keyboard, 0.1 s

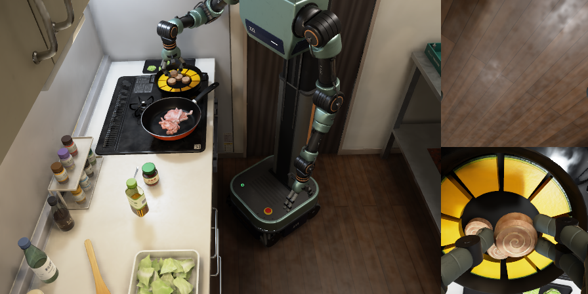R -272 1056 1545, -2 100 9, -96 1 -28, 34, tips 0 -26 145, 12 24 146, -12 25 146. L 307 1508 1091, -2 99 -13, 83 9 54, 126, tips 0 75 145, 12 -74 147, -12 -74 147. Base. Camera 2063, -3 72 70, 100 5 0

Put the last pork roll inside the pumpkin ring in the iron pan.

R> d5 f6 w5 i1 e1 x15
